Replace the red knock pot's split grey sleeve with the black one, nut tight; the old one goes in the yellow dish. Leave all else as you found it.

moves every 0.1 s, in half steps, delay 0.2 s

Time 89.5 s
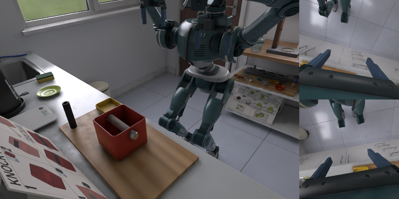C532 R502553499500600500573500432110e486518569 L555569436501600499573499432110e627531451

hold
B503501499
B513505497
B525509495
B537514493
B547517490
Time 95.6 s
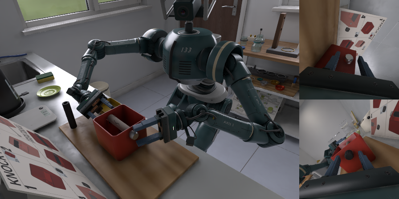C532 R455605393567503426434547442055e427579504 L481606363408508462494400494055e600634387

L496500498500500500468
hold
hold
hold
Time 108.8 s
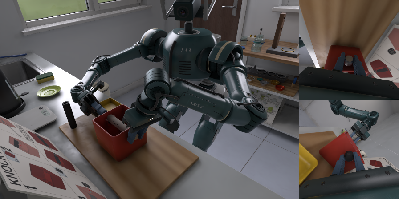C532 R455606392568503427476406475028e427603506 L481609362465593513428482433026e566594367

R500500500581504415500 L493500490442498564500
R498500500581504413500 L494498492440498564500
R498502498577502417500e498466496 L496498492444498562500
R498500498575502421500 L496496492446500560500
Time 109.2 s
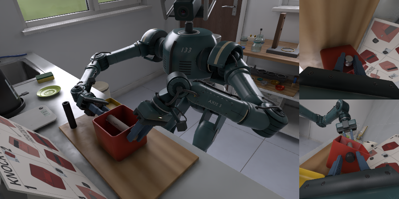C532 R456605392568503427437450440042e427598506 L480609361433572483444436447026e582600367

R500500500570502429500 L498496494449500553500
R500502500562502434500 L498494496455500547500
R498502500552502443479 L498494500460500541500
R500500500532502466500 L500498502476500526500
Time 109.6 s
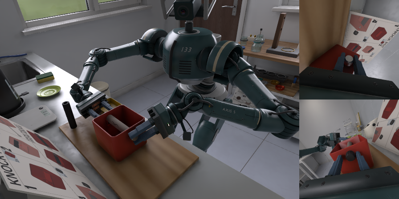C532 R456605392568503427429525434042e426591505 L480607361411527463479404480026e600607373

R502500500506500496500e500488498 L500500502496500506500
R502498500476498528500 L498504500519500481500
R502500500453498551500 L500506500536500462500
R502500500440498564500 L500508502545500453500
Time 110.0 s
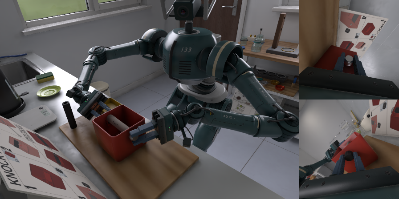C532 R455605392568503427435547441027e426588505 L480607361409512461491401491026e603615377

R502500500432496572493 L502510504551500449500
R500498500427496577504e502528502 L502510506555500444500
R500500502423494581500 L503510508558500440500
R500500502419496585500 L503510510562500438500
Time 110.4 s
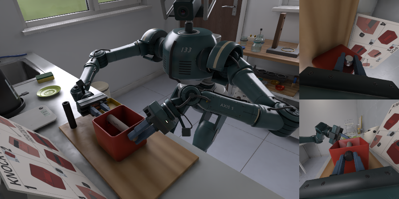C532 R456605392567503426428483433027e426593506 L480608361421555472457418461026e596603370

R500500500417496587500e506532502 L505508510562498436500
R500500500427496579490 L505506510554498442500
R500500502455498549500 L503504508534498466500
R498500504 L500502506513498489500
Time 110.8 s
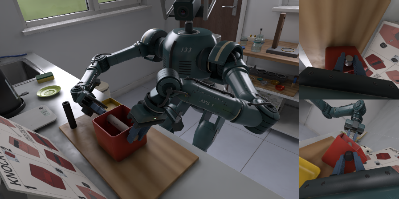C532 R455605392568503427464414463027e427600506 L481609362456590505430469436026e574595366

R498500506
R496500506 L498502500
hold
R498500502
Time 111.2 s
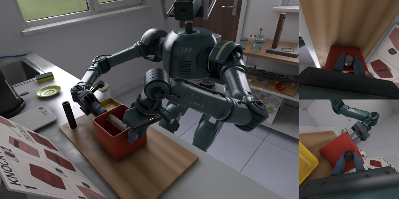C532 R455606392568503427477406475026e427602507 L482609363465593514428483433026e566592367

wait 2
R496500502 L500502498
R494500506 L502502498
R491500511 L506502494
R487502513502500502500 L511502487500500500500
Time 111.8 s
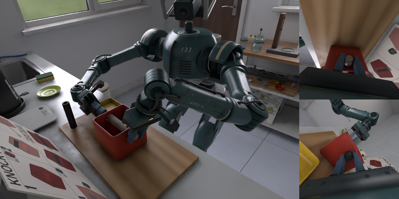C532 R455606393568503427477406475026e427602507 L482609363465593514428483433026e566592367

R485504513509500509500 L517500483
R487508511517502515500 L519500481
R491514509529502522500 L521500479
R492518506538502530500e492410497 L523500477
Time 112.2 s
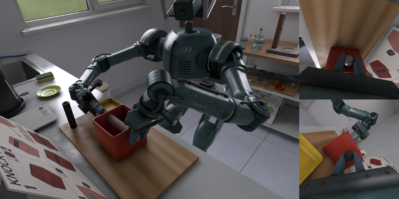C532 R452606396568507427479406472026e426601510 L484609360465593514428483433026e568593367

R490520505540504534500 L524500474
R490520507542504535500 L522500475
R490520507542504535500 L523500477
R488520507544506535500 L523500477
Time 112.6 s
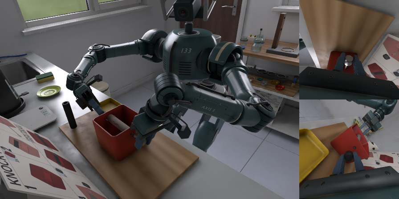C532 R450610397562537431496414450026e425585509 L488609355465592514428483433026e571593366

R489520509544506535500 L523500477
R487518511542504535500 L522498475
R487516511542504535500e543432447 L524498474
R487516511544504535500 L522498475
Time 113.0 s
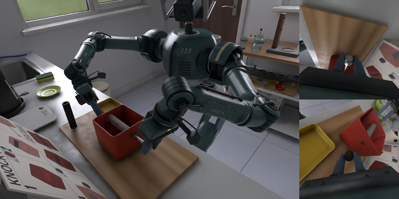C532 R447614399546571447513435425026e429567502 L493610350465593514428483433026e574593366

R487514511544504535500 L523500477
R487514513542504533500 L523500477
R489512513538504532500 L523498477
R491514511534504530500 L522498475
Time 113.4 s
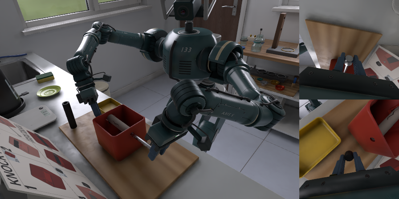C532 R444617401523593473523467408026e439556490 L498610345465593514428483433026e578592366

R492518506525502520500 L522498475
R494522504517502513500 L523498477
R496524504 L521498479
R500522502 L517498483
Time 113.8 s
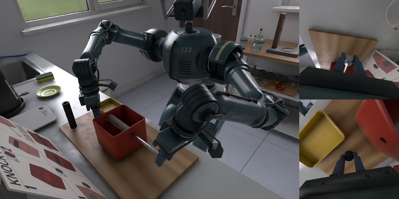C532 R442619403504600495525494403026e449554479 L502610340465593514428483433026e580592366

R500516500 L511498487
R500510500e492512501 L505500492
R500510500 L504500496
hold
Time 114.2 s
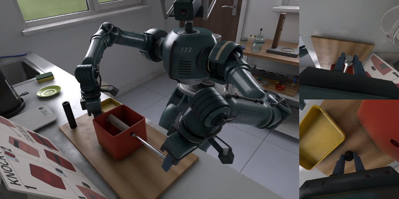C532 R442624404500600500524500403026e450555477 L507609336465593514428483433026e581591366

hold
hold
R500500500500500500500
hold
hold
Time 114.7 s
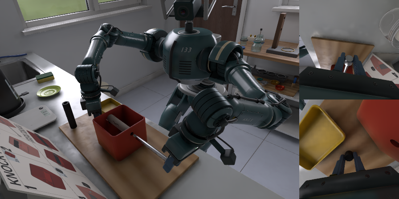C532 R442624404500600500524500403026e449556477 L507609335465593514428483433026e581591366

hold
R500500500500500500510
R500500500500500500509
hold
hold
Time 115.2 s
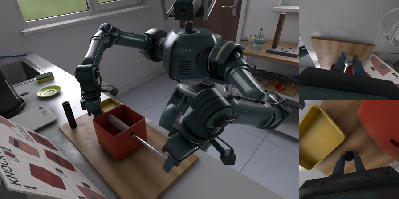C532 R442624404500600500524500403032e449556477 L507610335465593514428483433026e581591366

R500498500500500500519
R500494500
R504482500500504496500
R508462496497512492500
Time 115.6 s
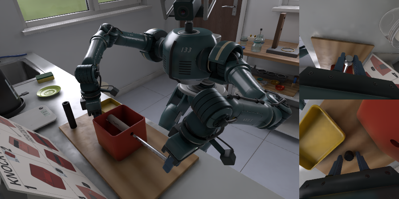C532 R441624404500600500524500403045e449556477 L507610335465593514428483433026e581591366

R510440493495520488500
R511424489495530482500
R517418485494538476500
R523422481494542474500
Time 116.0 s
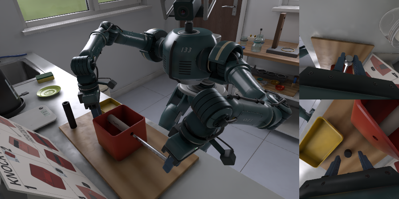C532 R443614403506600497513497401054e449554478 L507610335465593514428483433026e581591366

R529434476492542474500
R534452470492542474500
R542470461492542474500
R549488453492542474500e509500491
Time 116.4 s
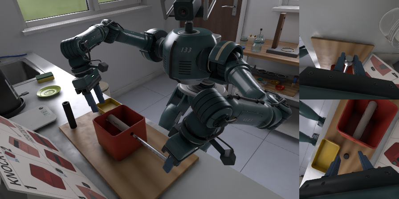C532 R448599398523597488481492402054e451552478 L507610335465593514428483433026e581591366

R553496449492544474500
R555498448492544474500
R551498451492540474500
R547498455492538476500
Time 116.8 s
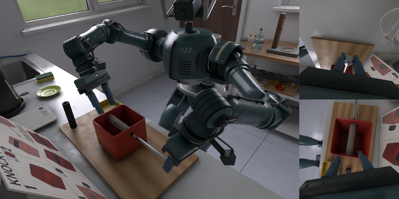C532 R459596388534590473450493414054e453552476 L507610335465593514428483433026e581591366

R538498464495530480500
R526498474495520486500
R513500485497512492500
hold
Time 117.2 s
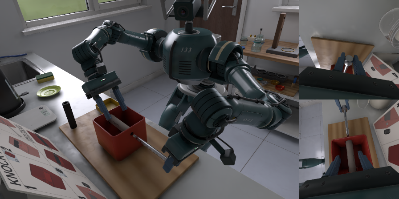C532 R467596380539584461431499428054e453553476 L507610335465593514428483433026e581591366

hold
R500506500498500502500
R498514498
R498526500500502500500
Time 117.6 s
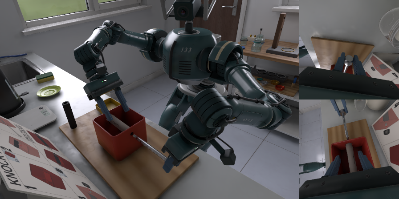C532 R469596378540582458427501432054e453553475 L507610335465593514428483433026e581591366

R498534500
R498536500
R498536500500500500462
R500528500e498504500
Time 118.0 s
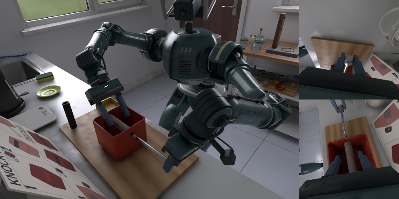C532 R469602378539582458426500433054e452554476 L507610335465593514428483433026e581591366

R500518500
hold
hold
hold
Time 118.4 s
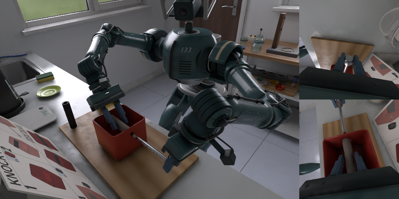C532 R468607378539582458426500433028e451556475 L507610335465593514428483433026e581591366

hold
hold
R500500500500500500492
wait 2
R500494500500500500504
R500486500
R500470500
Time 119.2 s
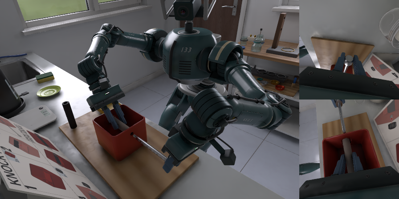C532 R468607378539582458426500433022e451556475 L507610335465593514428483433026e581591366

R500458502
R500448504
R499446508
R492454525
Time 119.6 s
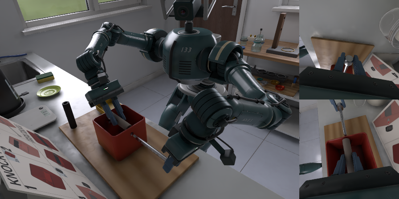C532 R468602378539582458426500433022e452554476 L507610335465593514428483433026e581591366

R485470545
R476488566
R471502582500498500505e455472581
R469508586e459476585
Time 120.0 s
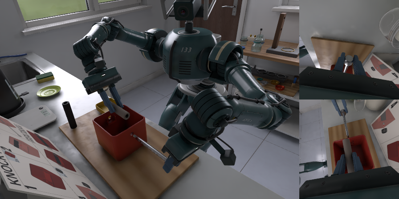C532 R467592381539582458426500433022e451549481 L507610335465593514428483433026e581591366

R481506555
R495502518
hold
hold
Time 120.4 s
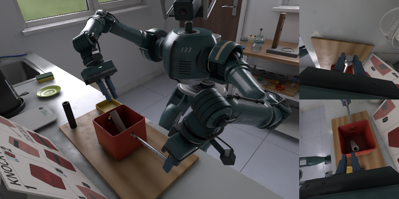C532 R461592398539582457426499432015e443544496 L507609335465593514428483433026e581591366

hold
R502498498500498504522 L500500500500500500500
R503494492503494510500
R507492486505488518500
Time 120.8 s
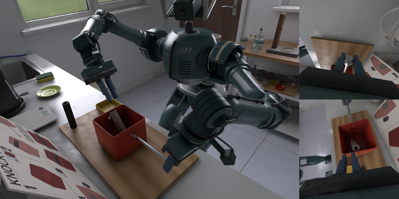C532 R461593398539582458427500432015e443544496 L507610335465593514428483433026e581591366

R511492477508484528500
R514496471508478536500
R514502469511476539500
R512512469510476537500
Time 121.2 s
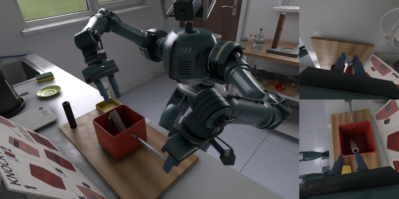C532 R462592396534586462431495428037e448542490 L507610335466593514428483433026e581591366

R510522471508478534500
R508534475508484526500
R507542482505488520500
R505538488503494512500
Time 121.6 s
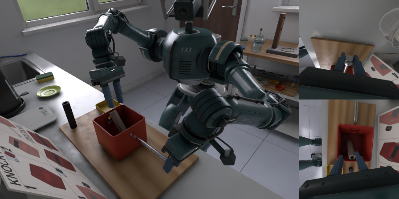C532 R465593389512596474450484415037e460542478 L507610335466593514428483433026e581591366

R504526494500496506500
R502512498
R500504500
hold
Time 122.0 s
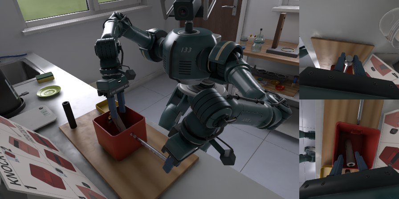C532 R466601386504597478457481412037e463545473 L507610335465593514428483433026e581591366

hold
R500506498
R502514496500502502500
R503524492
R503532492
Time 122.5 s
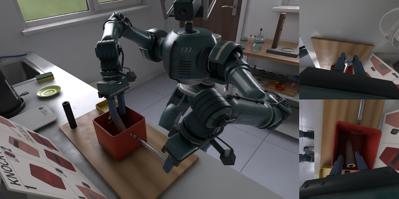C532 R466602386504597477457481412037e463545473 L507610335465593514428483433026e581591366

R501534492
R499532492500500500479
R502524494
R502514496
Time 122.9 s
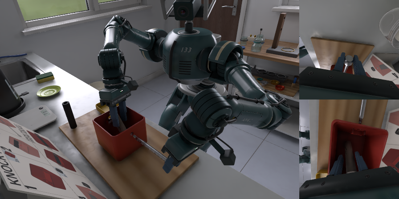C532 R467609384503597478457481412036e463548471 L507610335466593514428483433026e581591366

R500508500
hold
hold
R500506496500500500493
R502500494
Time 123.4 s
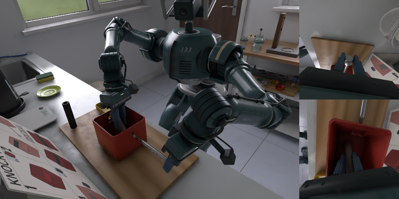C532 R467611383502597477457481412022e463549470 L507610335465593514428483433026e581591366

R501488490498502496500
R503474490495502488500
R505456492489504479504
R504446496484508471500
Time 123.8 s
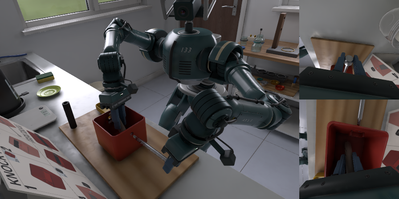C532 R467609382504597477456481412022e464550469 L507610335466593514428483433026e581591366

R501446508482510463500
R496454524481510459500
R487468545482510461500
R480480561482510463500
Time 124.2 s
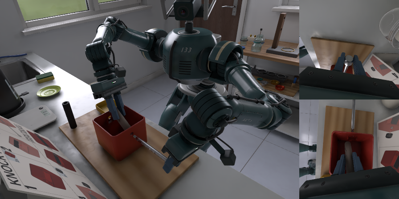C532 R468599382524590464446482418022e457549475 L507610335465593514428483433026e581591366

R474488572482508461500e418516605
R473492576482508463500
R473494576484508463500
R471496578484508463500
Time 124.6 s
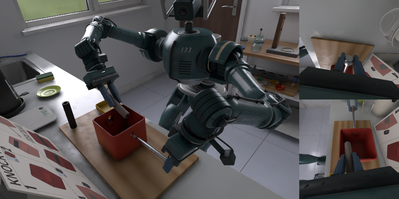C532 R464595393542577452437486423022e439550495 L507610335465593514428483433026e581591366

R469502576486508467500
R471508574486508469500
R476524564488504475500
R477542552491502481500
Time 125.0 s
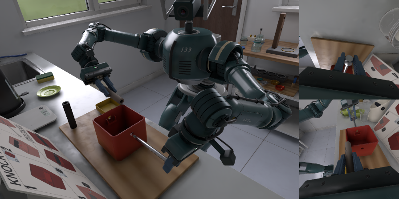C532 R458594412557553438429495430022e427561518 L507610335465593514428483433026e581591366

R482562537495502488500e493542541
R490568527e496534526
R495554516
R497534510
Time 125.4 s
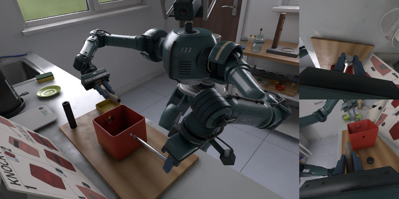C532 R453604422562542433427500432022e424573532 L507610335465593514428483433026e581591366

R496516504
hold
hold
hold
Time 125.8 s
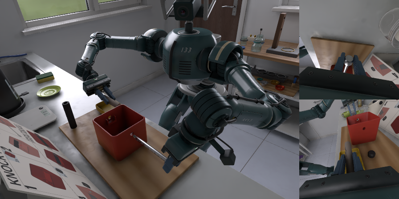C532 R453610424562542434427500432022e423577534 L507610335465593514428483433026e581591366

R500504502
R500510504
R498520506
R498526506500502500500
R498532506
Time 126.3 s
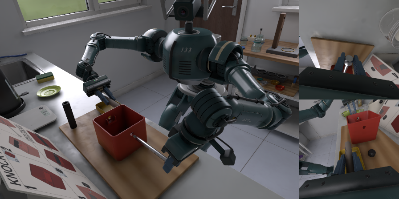C532 R453612424562542434427500432022e423577534 L507610335466593514428483433026e581591366

R498534506
R498532504
R500526500
R500518500
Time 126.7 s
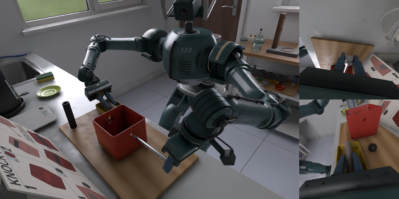C532 R452619425561542433426500432022e423581535 L507610335466593514428483433026e581591366

R500510500500500500518
hold
R500504500
hold
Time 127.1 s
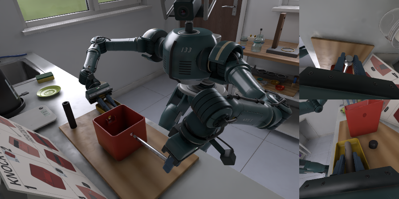C532 R452622425561543433426500433030e423583535 L507610335465593514428483433026e581591366

hold
hold
R500492500
R500484500
R498472500500498502500
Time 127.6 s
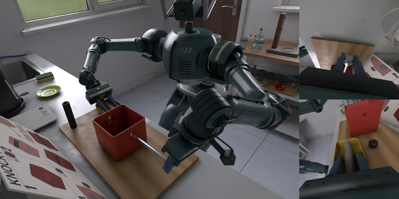C532 R452622425561542433426500433040e423583535 L507610335466593514428483433026e581591366

R498464498503496508515
R494466494505494520500e503454486
R489472491506490530500e504446476
R485482487509486540500e508440465
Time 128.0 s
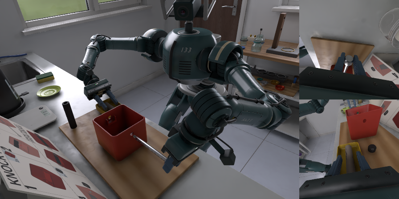C532 R452617425561544434427499432044e423580535 L507610335466593514428483433026e581591366

R481492485511484549500
R477494483511482553500
R477494483511482553500
R475494484511482553500
